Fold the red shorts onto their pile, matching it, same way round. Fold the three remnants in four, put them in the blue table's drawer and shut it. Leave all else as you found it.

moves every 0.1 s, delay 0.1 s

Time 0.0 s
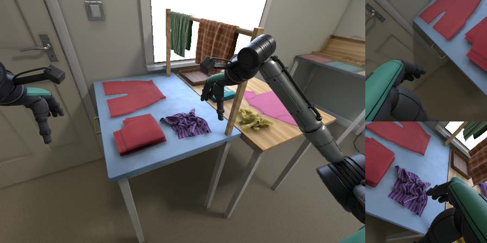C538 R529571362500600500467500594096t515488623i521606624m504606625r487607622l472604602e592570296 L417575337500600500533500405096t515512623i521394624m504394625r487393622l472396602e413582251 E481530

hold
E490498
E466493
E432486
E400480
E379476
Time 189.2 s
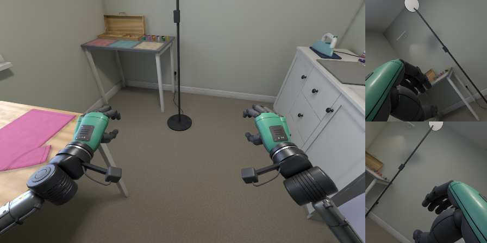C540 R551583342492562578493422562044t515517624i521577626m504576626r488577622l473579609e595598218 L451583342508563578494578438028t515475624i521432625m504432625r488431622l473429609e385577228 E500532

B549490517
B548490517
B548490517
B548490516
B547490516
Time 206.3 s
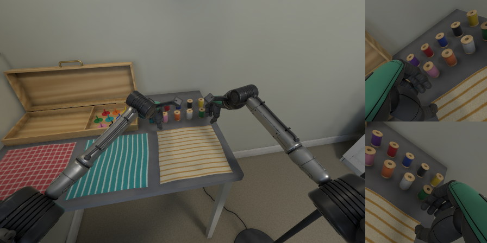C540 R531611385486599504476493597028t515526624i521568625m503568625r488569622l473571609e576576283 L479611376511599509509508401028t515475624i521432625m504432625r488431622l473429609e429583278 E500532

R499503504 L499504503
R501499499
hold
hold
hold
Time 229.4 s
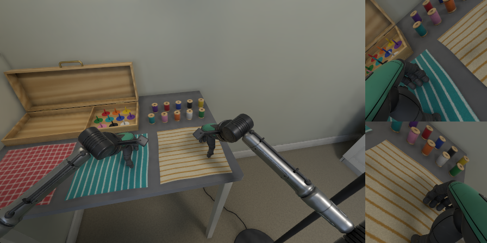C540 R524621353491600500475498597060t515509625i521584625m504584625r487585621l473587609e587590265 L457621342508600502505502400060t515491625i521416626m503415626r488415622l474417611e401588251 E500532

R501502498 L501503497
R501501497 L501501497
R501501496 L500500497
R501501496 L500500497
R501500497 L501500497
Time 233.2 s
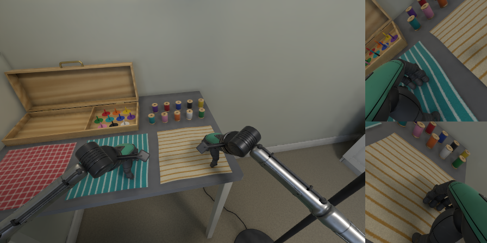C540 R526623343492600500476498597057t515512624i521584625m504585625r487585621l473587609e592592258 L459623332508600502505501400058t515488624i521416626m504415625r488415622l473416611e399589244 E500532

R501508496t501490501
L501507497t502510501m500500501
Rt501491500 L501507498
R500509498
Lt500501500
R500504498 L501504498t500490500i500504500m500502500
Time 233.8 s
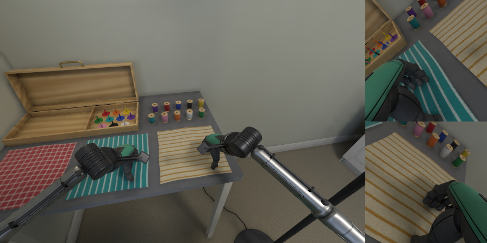C540 R526623343492600500476498597061t515508624i521584625m504584625r487585621l473587609e592592257 L460623331508600502505501400063t516493625i521416626m504415625r488415622l473416611e399589244 E500532

R500499498t500493500 L501498498t500479498i500508499m500505499
R500493499t500494500 L500492499t501472496i500512499m500508499
R500487500t500509501i500497500 L500486500t500503500i500499500m500501500r500502500l500502499
R504482498505501500500t500521499i500492499m500497499 L499483501506501500500t499515501i500493501m500496501r499500500l499496499
R511480496512502501500t500503500i500501500m500501500 L497481503512501501500i500491500r499500500l499496499
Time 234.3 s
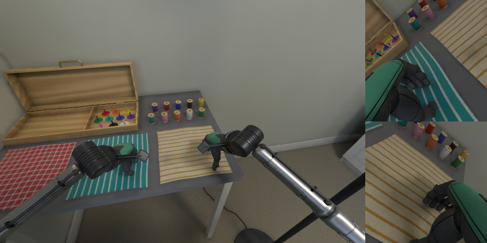C540 R526620342492600500476498597067t515502624i521584625m504584625r487585621l473587609e593591257 L460619329508600502505501400034t516472623i521425625m504421625r488415622l474417611e398588244 E500532

R515480495516503502500t499500499i500503500m500501500 L496480503516502501500m500497500r500499500l499495499
R515480495517503502500 L497479502517502501500t500503500l499497499
R515480495517503501500t500499500e519495477 L497480502517502501500l499497499
R515480495516504501500 L497480504517502501500
R515481496516504502500 L497481504516502501500
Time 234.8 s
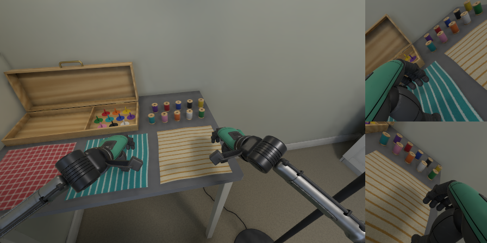C540 R534609341490595528481471594060t515509624i521584625m504584625r487585621l473587609e602590246 L458608332507595529502529404060t515491625i521416625m504416625r487415622l473415610e393585237 E500532

R515480496516503502500 L496480503516502501500l500498499e492492487
R515480495516503501500 L496481503517502501500l500497499e492493487
R514481495517504501500 L496481503517502501500l500497499e496497486
R514482496517504502500 L496481503516502501500
R515481497517503502500 L496480504516502501500
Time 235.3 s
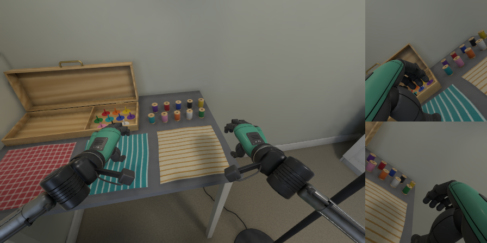C540 R542597339490582556488443581060t515509624i521584625m504584625r487585621l473587609e608589232 L456597335507582557498557418060t515491625i521416625m504416625r488415622l473416611e389582230 E500532

R515481497516503501500 L497482504517502501500l499497499
R515481496516504501500 L497482504517502501500
R511488497512503501500 L497488502511501501500
R505496499 L498495501505500500500
hold
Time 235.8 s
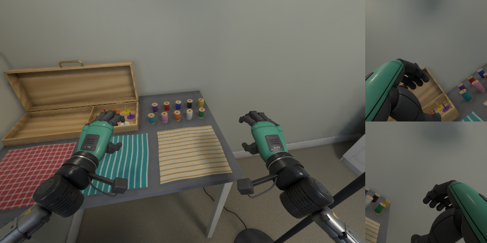C540 R549587338492562578493422562060t515509624i521584625m504584625r487585621l473587609e604592218 L454587338507563577494578437060t515491625i521416625m504416625r488415622l473416611e391584223 E500532

L500500501500500500500
hold
hold
Le506507496
Le518518489
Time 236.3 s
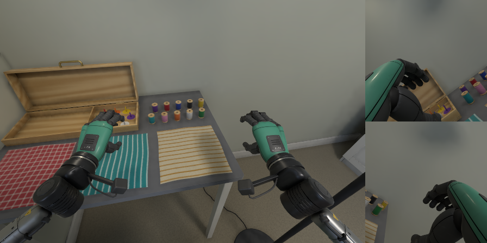C540 R549587338492562578494422562060t515509624i521584625m504584625r487585621l473587609e603593217 L454586338508562578494578438060t515491625i521416625m504416625r488415622l473416611e392585222 E500532

L500501500e527524484
Le530523484
Le530521486
L500500499e531520488
Le531518489
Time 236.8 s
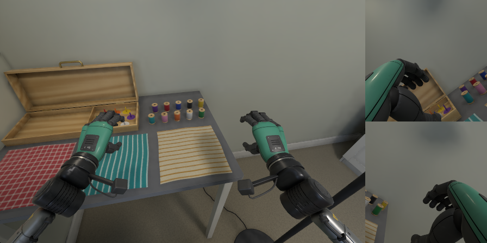C540 R549587338492562578494422562060t515509624i521584625m504584625r487585621l473587609e603593217 L454587338508562578494578438060t515491625i521416625m504416625r488415622l473416611e405596215 E500532

L500500500e527513492
L500500500e515506496
Le505502498
hold
hold
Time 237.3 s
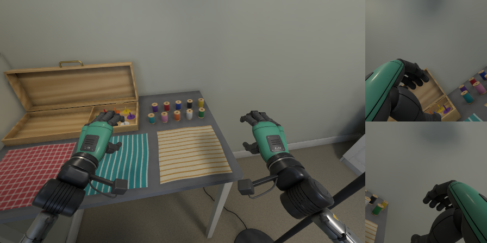C540 R549587338492562578494422562060t515509624i521584625m504584625r487585621l473587609e603593217 L454586338508562578494579438060t515491625i521416625m504416625r488415622l473416611e415601212 E500532

hold
E496491
E485470
E473445
E466433
E471443
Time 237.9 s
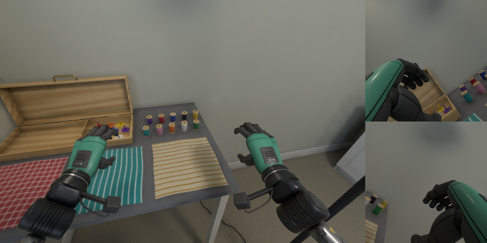C535 R544589339488562578491422561060t515509624i521584625m504584625r487585621l473587609e603595221 L449589335504562578497579438060t515491625i521416625m504416625r488415622l473416611e416604207 E497526

hold
hold
hold
hold
hold
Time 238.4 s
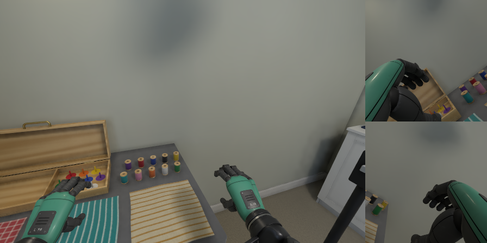C523 R533593342481562576485422560060t515509624i521584625m504584625r487585621l473587609e604599230 L438593328496562578503579438060t515491625i521416625m504416625r488415622l473416611e419608197 E491514

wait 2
B496500497
B486500489
B471500479
B457500469
B447500461
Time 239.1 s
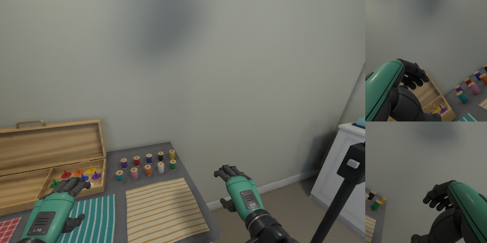C523 R533594341481563576485422561060t515509624i521584625m504584625r487585621l473587609e604599229 L438594327496562578503578438060t515491625i521416625m504416625r488415622l473416611e419608195 E491514

L501497496500500500500 B443500457
B443500457
B448500461
B457500467
B469500476
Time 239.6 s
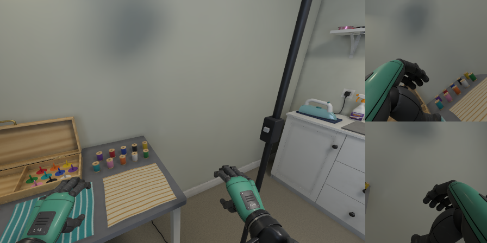C523 R532593342481562576485421560060t515509624i521584625m504584625r487585621l473587609e603599231 L438593328496562578503578438060t515491625i521416625m504416625r488415622l473416611e418608198 E491514

B484500488
B496500494
B501499490
B501498480
B500497469
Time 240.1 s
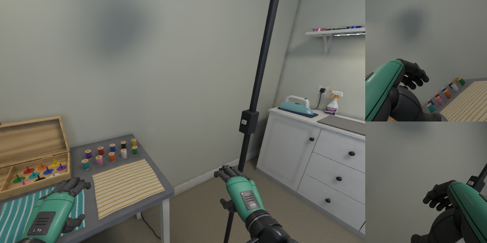C523 R533593342481562576485422560060t515509624i521584625m504584625r487585621l473587609e604599230 L439593328496562578503578438060t515491625i521416625m504416625r488415622l473416611e419608197 E491514

B499496459
B498495450
B499494443
B500493436
B500493430
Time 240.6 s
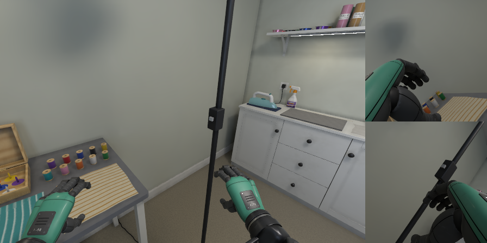C523 R533593342481562576485422560060t515509624i521584625m504584625r487585621l473587609e604599231 L438593328496562578503578438060t515491625i521416625m504416625r488415622l473416611e418608198 E491514

B499493425
B499493423
B499492421
B499492421
B499492421
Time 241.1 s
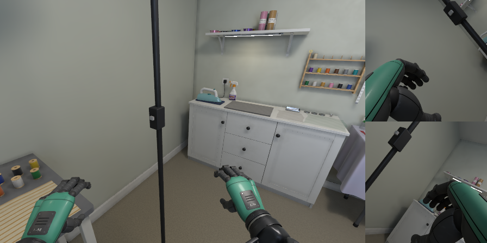C523 R533593342481562576485422560060t515509624i521584625m504584625r487585621l473587609e604599231 L438593328496562578503578438060t515491625i521416625m504416625r488415622l473416611e418608198 E491514

B499493424
B499493428
B499493434
B499494440
B499495447
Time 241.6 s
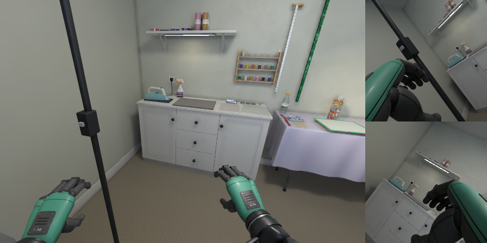C523 R533593342481562576485422560060t515509624i521584625m504584625r487585621l473587609e604599231 L438593328496562578503578438060t515491625i521416625m504416625r488415622l473416611e418608198 E491514

B500496455
B500497465
B500498475
B500498485
hold
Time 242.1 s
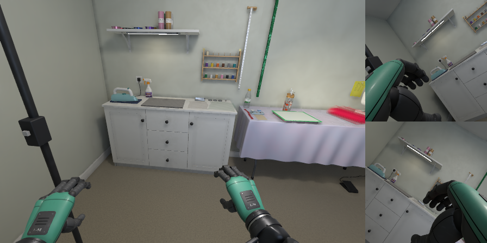C523 R532593342481562576485422560060t515509624i521584625m504584625r487585621l473587609e604599230 L438593328496562578503578438060t515491625i521416625m504416625r488415622l473416611e418608198 E491514

B503500498
B507500496
B512499493
B516498490
B520497487
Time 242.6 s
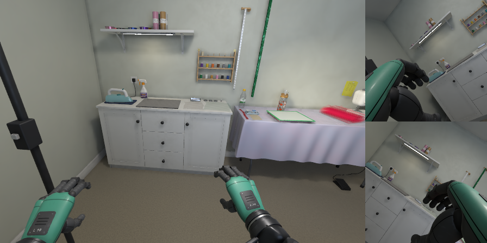C523 R533593342481562576485421560060t515509624i521584625m504584625r487585621l473587609e604599231 L438593328496562578503578438060t515491625i521416625m504416625r488415622l473416611e419608198 E491514

B524497484
B528497482
B531497480
B534496477
B537496475
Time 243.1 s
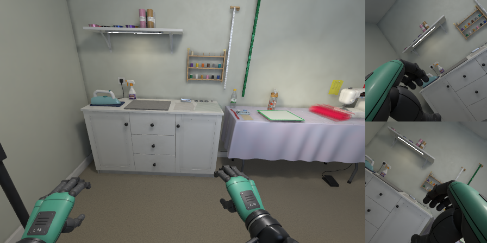C523 R533593342481562576485421560060t515509624i521584625m504584625r487585621l473587609e604599231 L438593328496562578503578438060t515491625i521416625m504416625r488415622l473416611e418608198 E491514

B540495474
B542495473
B544495471
L500500500 B545495470
B546494470
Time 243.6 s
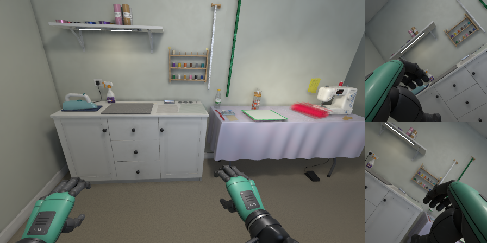C523 R533593342481562576485422560060t515509624i521584625m504584625r487585621l473587609e604599232 L438593328496562578503578438060t515491625i521416625m504416625r488415622l473416611e418608201 E491514

B547494469
B548494469
B547494469
B546494470
B545495470
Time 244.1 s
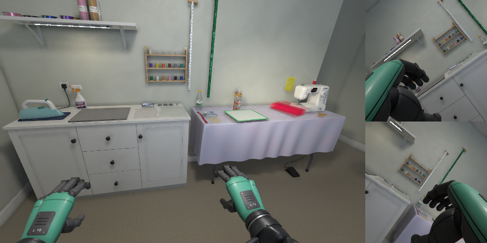C523 R533593342481562576485422560060t515509624i521584625m504584625r487585621l473587609e604599230 L438593328496562578503578438060t515491625i521416625m504416625r488415622l473416611e418608197 E491514

B544495471
B542495473
B540495474
B538496475
B535496477
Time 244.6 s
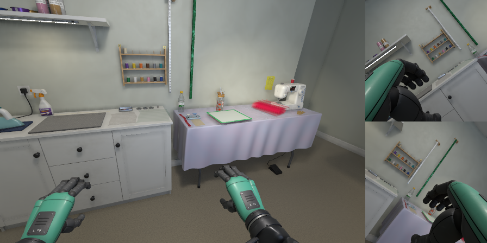C523 R533593342481562576485422560060t515509624i521584625m504584625r487585621l473587609e604599230 L438593328496562578503578438060t515491625i521416625m504416625r488415622l473416611e418608197 E491514

B531496480
B527497482
B524498485
B520498487
B516498490
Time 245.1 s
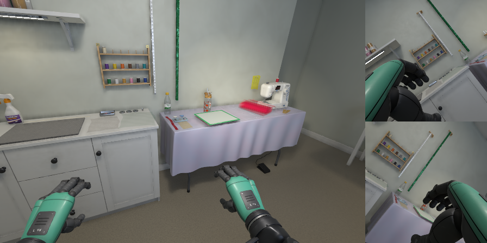C523 R532593342481562576485422560060t515509624i521584625m504584625r487585621l473587609e603599230 L438593328496562578503578438060t515491625i521416625m504416625r488415622l473416611e418608197 E491514

B511499492
B507499495
hold
B503500498
B506500494
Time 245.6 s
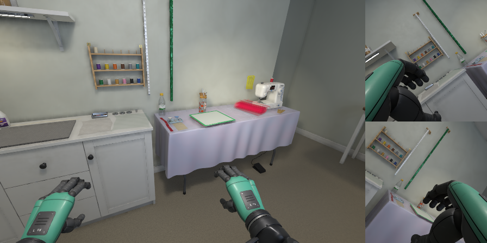C523 R533593342481562576485422560060t515509624i521584625m504584625r487585621l473587609e604599230 L438593328496562578503578438060t515491625i521416625m504416625r488415622l473416611e418608197 E491514

B510500490
B514500486
B519500482
B523500478
B527499474
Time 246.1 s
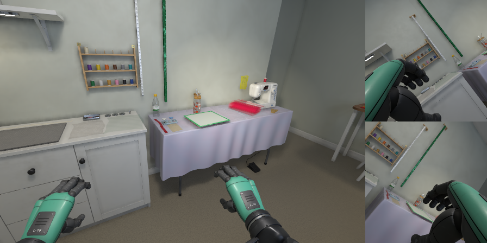C523 R533593342481562576485421560060t515509624i521584625m504584625r487585621l473587609e604599231 L438593328496562578503578438060t515491625i521416625m504416625r488415622l473416611e418608198 E491514

B530499471
B533499468
B536499465
B538498462
B541498460
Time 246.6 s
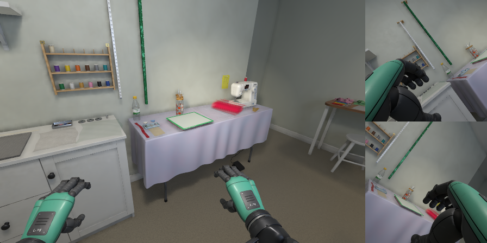C523 R533593342481562576485422560060t515509624i521584625m504584625r487585621l473587609e604599231 L438593328496562578503578438060t515491625i521416625m504416625r488415622l473416611e418608198 E491514

B543498458
B545499457
B546498455
B547498454
B547498454
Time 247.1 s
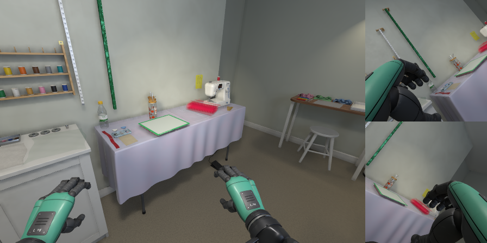C523 R533593342481562576485422560060t515509624i521584625m504584625r487585621l473587609e604599231 L438593328496562578503578438060t515491625i521416625m504416625r488415622l473416611e418608198 E491514

B547498454
B547498454
B546498455
B545498456
B543498457
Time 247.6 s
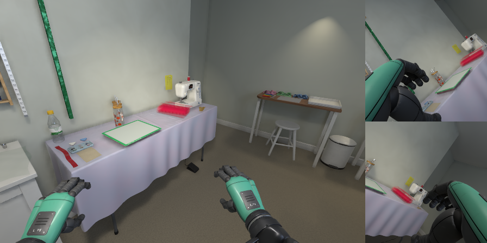C523 R533593342481562576485422560060t515509624i521584625m504584625r487585621l473587609e604599230 L438593328496562578503578438060t515491625i521416625m504416625r488415622l473416611e418608197 E491514

B542498459
B540499462
B537499464
B534499466
B531499470
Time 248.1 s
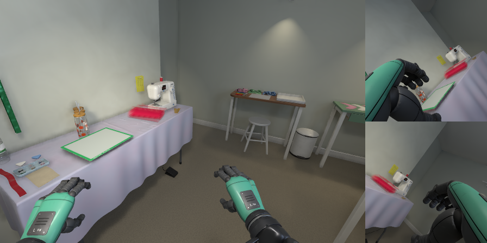C523 R533593342481562576485422560060t515509624i521584625m504584625r487585621l473587609e604599231 L438593328496562578503578438060t515491625i521416625m504416625r488415622l473416611e418608200 E491514

B527499473
B524499477
B520500480
B516500484
B512500488
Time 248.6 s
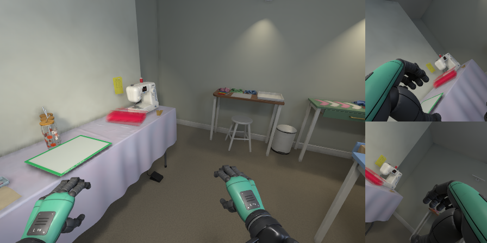C523 R532593342481562576485422560060t515509624i521584625m504584625r487585621l473587609e603599230 L438593328496562578503578438060t515491625i521416625m504416625r488415622l473416611e418608197 E491514

B508500493
B504500497
hold
hold
hold
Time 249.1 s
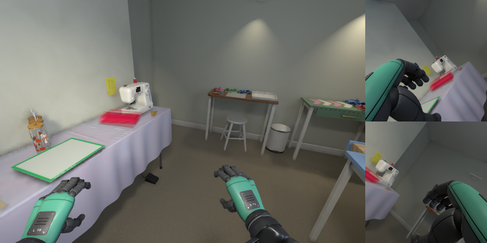C523 R533593342481562576485422560060t515509624i521584625m504584625r487585621l473587609e604599230 L438593328496562578503578438060t515491625i521416625m504416625r488415622l473416611e418608197 E491514

hold
hold
hold
B503500499
B507500497
